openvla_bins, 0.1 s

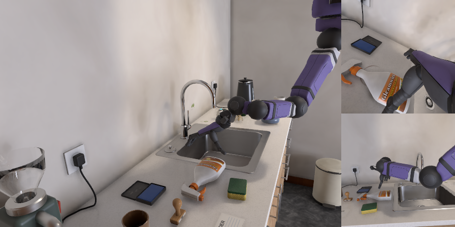R 143 162 1002, -8 100 6, -85 -9 52, 93, tips 15 -37 105, 21 130 99, 4 132 103, -13 133 99, -32 124 76. Base. Camera 562, -7 -96 -28

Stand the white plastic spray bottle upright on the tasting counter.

128 137 128 134 129 123 255 129 129 130 128 125 130 128 125 130 128 125 130 129 126 131 128 128 128
